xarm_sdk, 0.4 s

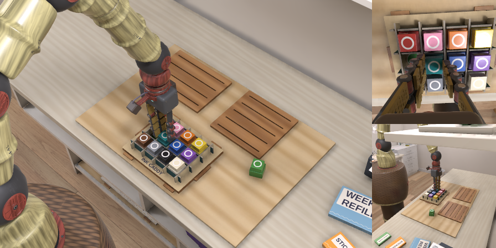R 477 -194 899, 0 0 -100, -54 -84 0, 29. Base. Camera -449 -526 2109, 61 18 -77, 20 -98 -7
arm.set_servo_cartesian([476.5, -194.1, 899.1, 179.8, -0.1, -33.0])
arm.set_gripper_position(189)
base.move(0.0, 0.0, 0.0)

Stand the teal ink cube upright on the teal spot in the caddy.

arm.set_servo_cartesian([476.9, -193.9, 893.6, 179.8, 0.0, -33.0])
arm.set_gripper_position(286)
